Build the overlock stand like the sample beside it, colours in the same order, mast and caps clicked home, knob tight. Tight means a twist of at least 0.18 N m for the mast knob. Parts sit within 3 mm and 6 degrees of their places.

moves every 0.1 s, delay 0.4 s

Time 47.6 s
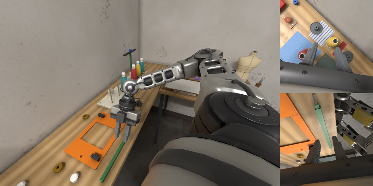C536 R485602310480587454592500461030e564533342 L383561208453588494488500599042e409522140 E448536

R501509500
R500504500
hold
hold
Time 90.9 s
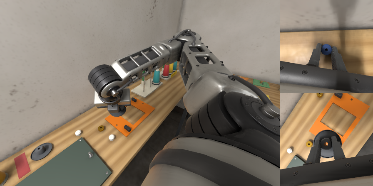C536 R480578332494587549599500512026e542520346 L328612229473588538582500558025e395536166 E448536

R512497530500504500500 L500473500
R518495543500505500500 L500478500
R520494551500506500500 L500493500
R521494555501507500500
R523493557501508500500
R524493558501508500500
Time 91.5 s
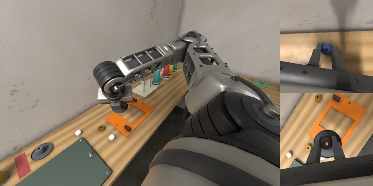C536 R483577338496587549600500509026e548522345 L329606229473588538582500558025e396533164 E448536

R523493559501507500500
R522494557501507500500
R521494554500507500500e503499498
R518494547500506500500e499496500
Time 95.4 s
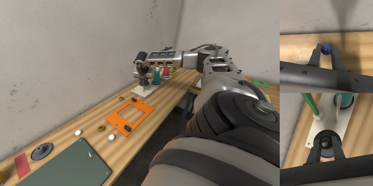C536 R512593408509587549599500483026e566530341 L328604229473588538582500558025e396533164 E448536

R500508500500500501516e498500501
R500503500
hold
R500500500
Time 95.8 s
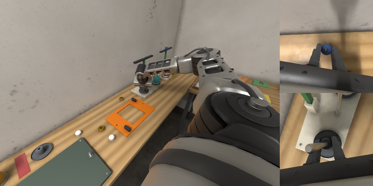C536 R512607408509586549599500483026e563533342 L328605228473588538582500558025e396533164 E448536

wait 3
R498488488
R495475475
R493466466500498500500
R488465460500495499500
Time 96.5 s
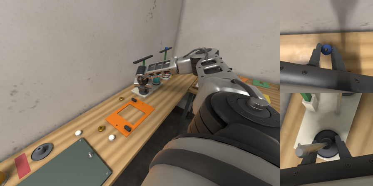C536 R512608408508587549599501483042e562533343 L328605229473588538582500558025e396533164 E448536

R476471455500491499500
R463480453499488500500
R454490454499486500500
R451496455500486500500e470490512 Le499500500
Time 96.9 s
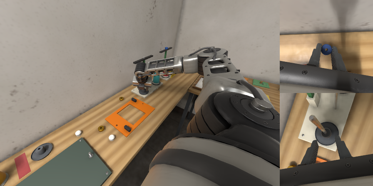C536 R510601401507587550599501484042e568532340 L328605229473588538582500558025e396533164 E448536

R450500456500486499500e462490513
R448501458500486500500e458491512
R448504458499486500500e452493509
R448504459499486500500e449493506 Le499497500
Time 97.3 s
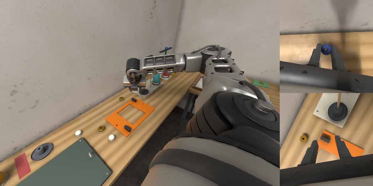C536 R498590381500587550600501498042e566530341 L328605229473588538582500558025e396533164 E448536

R448504459500486500500e447497503
R447504459500486500500e448497500
R448505459499486500500e447499495
R448505460499486500500e448501491
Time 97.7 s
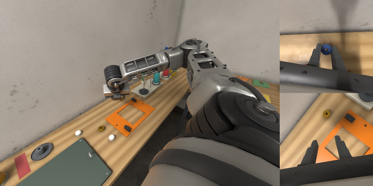C536 R473589360489586549598500522042e548526346 L328604229473588538582500558025e396533163 E448536

R447504460500486501500e449501487
R447505459500486501500
R448505459500486500500
R448505459500486500500
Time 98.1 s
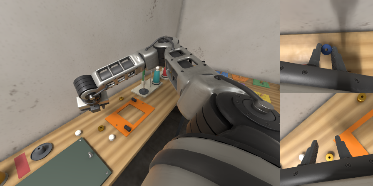C536 R452591345481587546592499540042e524524346 L328604228473588538582500558025e396532164 E448536

R449505460500487501500e457504473
R451504462500487501500
R459503467500489500500
R469502474500491500500
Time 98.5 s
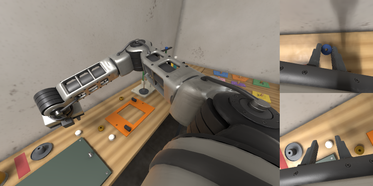C536 R426593325471587540580499560042e502526339 L328604229473588538582500558025e396532164 E448536

R483500487500495501500
R494500497
hold
hold
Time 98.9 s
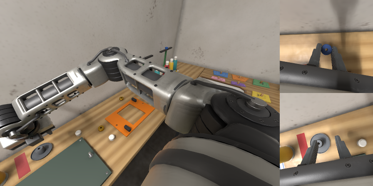C536 R406596308464587534568499574042e484529327 L328604229473588538582500558025e396532164 E448536

hold
R501499500
R501505500
R500516501
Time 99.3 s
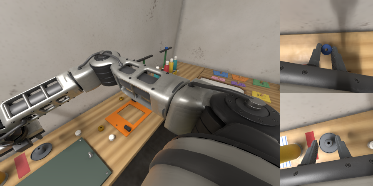C536 R401596305462587532564500577042e481530324 L328604229473588538582500558025e396532164 E448536

R501524501
R501525500
R500521499
R500517500
R500512500
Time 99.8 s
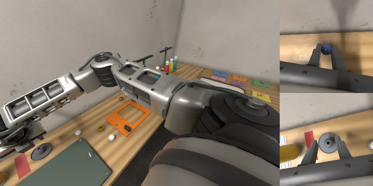C536 R401599305462587532564500577042e481532324 L328604229473588538582500558025e396532164 E448536

R500508500
R500505500
hold
hold
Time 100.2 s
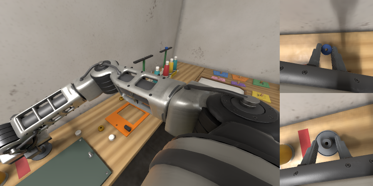C536 R401608305462587532564500577042e481537323 L328604229473588538582500558025e396532164 E448536

R500500500500500500460
R500500500500500500460
R500500500500500500463
hold
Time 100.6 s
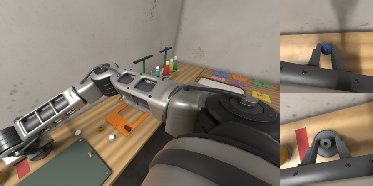C536 R401611305462587532564500577042e480538322 L328604229473588538582500558025e396532164 E448536

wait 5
R501500500
hold
hold
hold
R500483500
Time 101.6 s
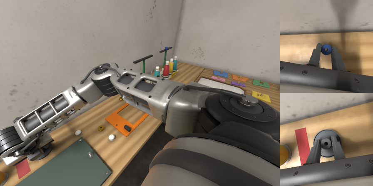C536 R401611305462587532564500577026e480538322 L328604229473588538582500558025e396532164 E448536

R502465502
R512456512e516470516
R524457523
R534463534
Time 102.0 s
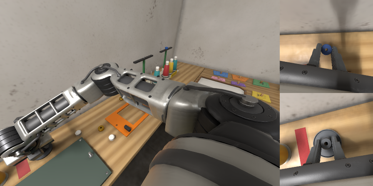C536 R402610305462587532564500577026e481538322 L328604228473588538582500558025e396532164 E448536

R541471540
R544476544
R545479545
R546481545e560491520
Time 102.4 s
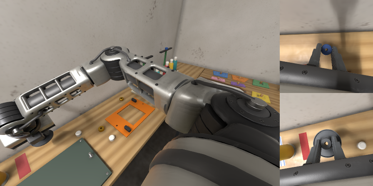C536 R409592312461586532564500577026e487528329 L329605229473588538582500558025e395532164 E448536

R546483545e560493514
R546484545e563498510
R547485545e562503505
R547486545500500500500e559506500
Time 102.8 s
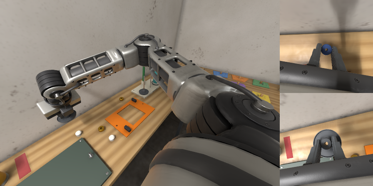C536 R428582330461586532564500577026e510522342 L328605229473588538582500558025e395532164 E448536

R546487545e554506495
R546487546
R547489546
R547489546
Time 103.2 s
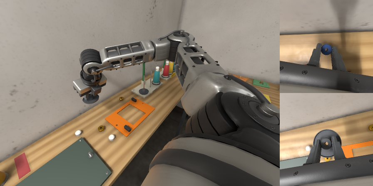C536 R449574350461586532564500577026e537521346 L328604228473588538582500558025e396532164 E448536

R547490546
R547492546
R547493547
R547496546
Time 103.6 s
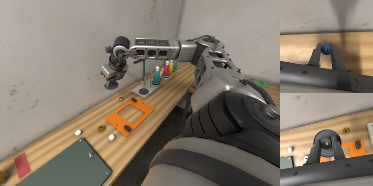C536 R469569370461586532564501577026e560525343 L328604229473588538582500558025e396532164 E448536

R547498546
R546502545500499499500
R543506543
R536512535
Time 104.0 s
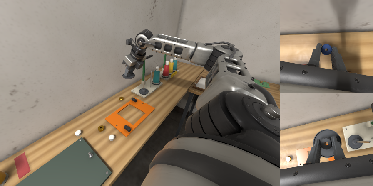C536 R490565390461586532564501577026e572529338 L328604229473588538582500558025e396532164 E448536

R527514526
R515509514
R504503505
hold
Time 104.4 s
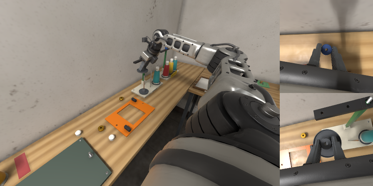C536 R509567409461587531563501577026e575530336 L328604228473588538582500558025e396532164 E448536

hold
hold
hold
R507501507
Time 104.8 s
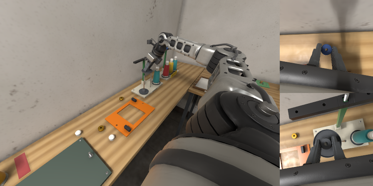C536 R515570414461587531563500577026e575531336 L328604228473588538582500558025e396532164 E448536

R515502515
R518503519500501501500
R516503518
R511504513
R506505507
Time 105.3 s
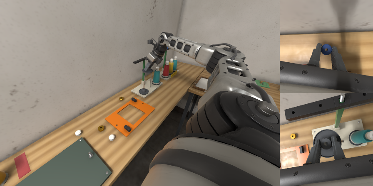C536 R517571416462587531564500577026e574531337 L328604229473588538582500558025e396532164 E448536

R503506502
R500507500
R500507500
R500506500
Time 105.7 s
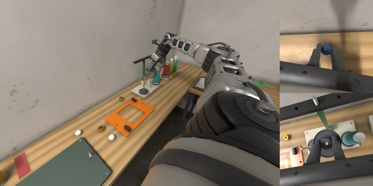C536 R523572423461586532564501577026e571530338 L328604229473588538582500558025e396532164 E448536

hold
R500501500
hold
hold
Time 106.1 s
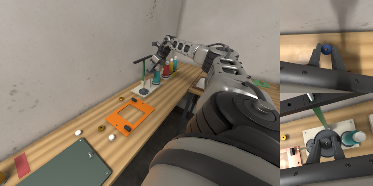C536 R523575423461586532564501577026e571531338 L328604229473588538582500558025e396532164 E448536

R500513500
R500526500
R500536501
R500540500
R500542500501500499500
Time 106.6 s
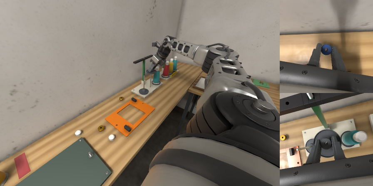C536 R523576423461586532564500577026e571531338 L328604229473588538582500558025e396532164 E448536

R500541500
R500534500
R500525500
R500516500
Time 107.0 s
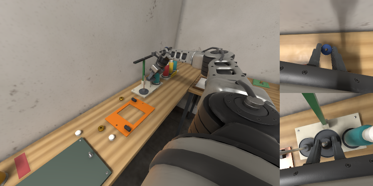C536 R523590423461586532564501577026e570533339 L328604229473588538582500558025e396532164 E448536

R500508500500500500516
R500503500
hold
hold
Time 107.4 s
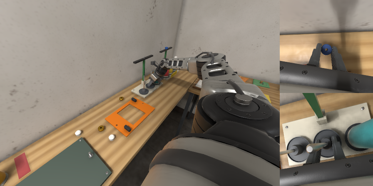C536 R523605423462587532564500577026e567536340 L328604228473588538582500558025e396532164 E448536

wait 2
R508489493
R518477485500499500524
R524466476500498500500
R521464469499496500500
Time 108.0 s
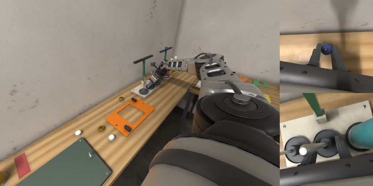C536 R523607423462587532564499577042e567537340 L328604229473588538582500558025e396532164 E448536

R504469459499493500500
R484477450500491500500e529502474
R470484446500489500500e520503479
R464489446499489500500e512502486
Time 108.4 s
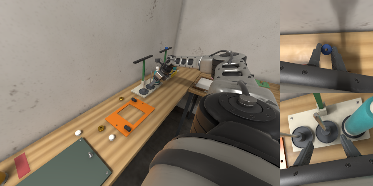C536 R531596415461587532562499578066e577534335 L328604229473588538582500558025e395532164 E448536

R461492448499489501500e506500492
R460495448499489500500e503500497
R459495449499488500500e498499502
R458496449499488500500e494499507
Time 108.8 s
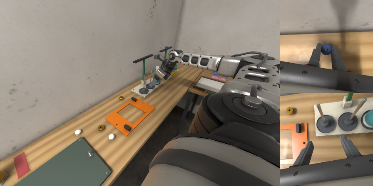C536 R523586394458587526551499586066e590533324 L328604229473588538582500558025e396532164 E448536

R458496450499489501500e491499510
R459496450499489500500e487499514
R458496451500489500500
R458497451500489500500
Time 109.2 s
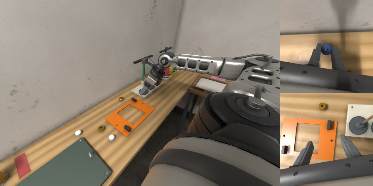C536 R506585372454587519536499593066e592534322 L328605229473588538582500558025e396532164 E448536

R458497451499489500500
R459497451499489500500
R459497451500489501500
R458498451500489501500e451496524 Le500500499
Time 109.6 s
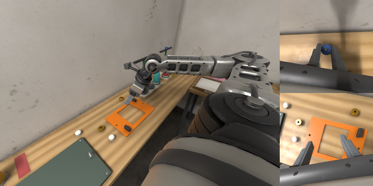C536 R490583353452587512522499597066e586533328 L328604229473588538582500558025e396532164 E448536

R458497452500489500500e445495522
R458497452500489500500e440496518
R459498451500489500500e436495512
R458497451499489500500
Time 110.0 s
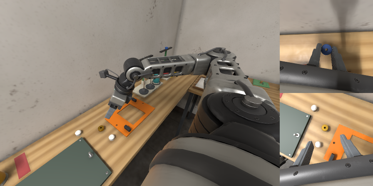C536 R469582329450587502504500600066e570533339 L328604229473588538582500558025e396532164 E448536

R458497452499489500500
R458497452500489501500
R459498451500489501500
R459498451500489500500e440497482
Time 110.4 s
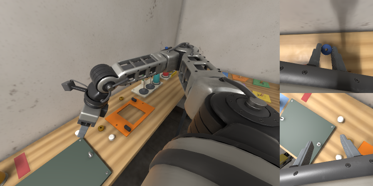C536 R451580308451587494487500599066e544530347 L328604228473588538582500558025e396532164 E448536

R459498451500489500500e441496475
R458497452500489501500e447497472
R459497452499489501500 Le499497501
R459497452499489500500
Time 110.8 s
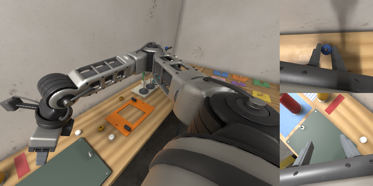C536 R435579289452587487473500596066e515529344 L328604228473588538582500558025e396532164 E448536

R460497453500489500500
R462498455500490501500
R468497462500492501500
R476497472500493501500
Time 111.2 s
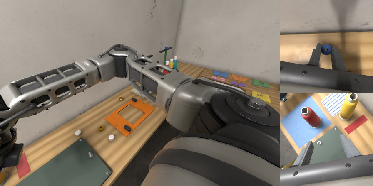C536 R417579268455587479458500591066e491528332 L329605228473588538582500558025e396532164 E448536

R487498485
hold
hold
hold
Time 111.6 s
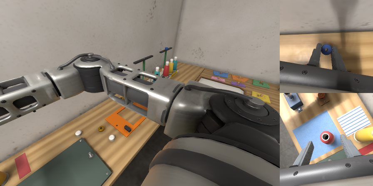C536 R399578247459587472444500583066e474530315 L328605229473588538582500558025e396532164 E448536

hold
hold
R498514500
R497528500
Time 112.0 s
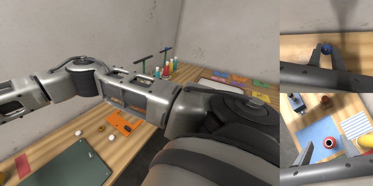C536 R397578245459587471442500582066e472530310 L328605229473588538582500558025e396532164 E448536

R497532500
R499529501
R500524500499500500500
R500519500
R500513501500500500500
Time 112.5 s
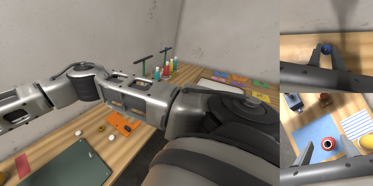C536 R397584245459587471442500582066e471533310 L328605228473588538582500558025e396532164 E448536

R500508500
hold
hold
R500500500500500500471
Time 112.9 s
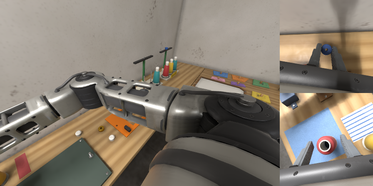C536 R396595245459587471442501582066e471539310 L328605228473588538582500558025e396532164 E448536

hold
hold
hold
hold
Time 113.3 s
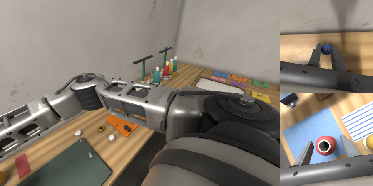C536 R396597245459587471442500582066e471540309 L328605229473588538582500558025e396532164 E448536

R500500500500500500492
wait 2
R500483500
R502467503500501500500
R509457513500505500500
R516456526500509500500
R524462538500511500500
